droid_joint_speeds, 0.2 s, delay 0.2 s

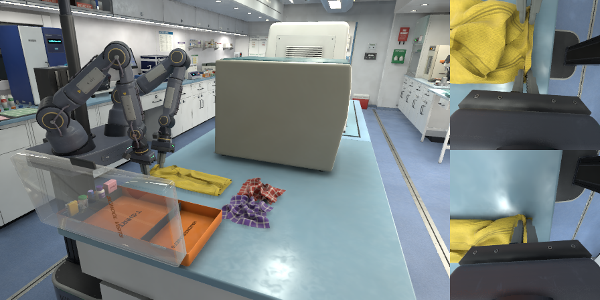R joints -42 62 -11 123 12 2 115, 297 19 17, 0 15 -99, -100 1 0, 7. L joints 13 49 2 134 -3 -3 -100, 293 134 18, 0 -37 -93, -100 1 -1, 6. Torso joints 596. Base. Camera 1073 -946 579, -35 87 -34, 93 38 2

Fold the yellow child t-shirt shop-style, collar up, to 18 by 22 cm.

[-0.03, -0.35, -0.09, -0.04, -0.04, 0.37, -0.08, 0.94, -0.21, -0.42, 0.00, -0.01, 0.11, 0.42, 0.14, 0.94, 0.001, 0.000, 0.000, 0.00]
